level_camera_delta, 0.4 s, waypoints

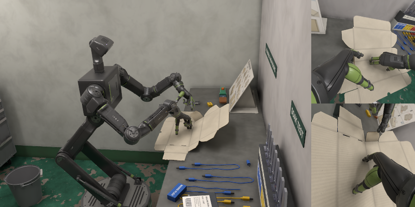R 102 972 1781, 5 99 -13, 73 5 68, 96, tips 15 -13 123, 22 99 126, 7 106 126, -10 40 66, -21 39 60. L 118 869 1919, -32 64 -69, -95 -25 21, 96, tips 15 12 123, 24 -104 125, 6 -106 125, -9 -40 66, -21 -39 60. Base. Camera 992, -3 40 92, 100 7 0

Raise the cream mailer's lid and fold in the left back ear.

R492512494495500508490t500501500i502494501m501489502r499500500l500500500 L500503509501505492485t500488501i500512500m500512500l500499500 B500500500
